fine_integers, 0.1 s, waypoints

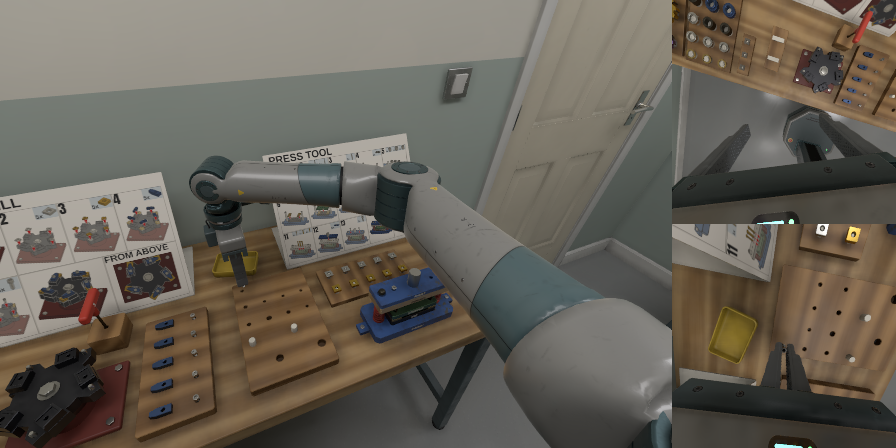R 676 -27 887, 1 0 -100, -100 -1 -1, 9. L 391 403 1125, 0 0 -100, 41 -91 0, 128. Base. Camera 136 -31 1423, 73 -32 -61, -39 -92 0
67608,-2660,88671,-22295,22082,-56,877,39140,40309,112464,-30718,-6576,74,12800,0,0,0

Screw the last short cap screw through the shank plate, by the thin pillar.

65370,-7002,91780,-24659,19422,-47,49,39090,40161,112537,-30749,-6572,105,12800,-10,16,-4
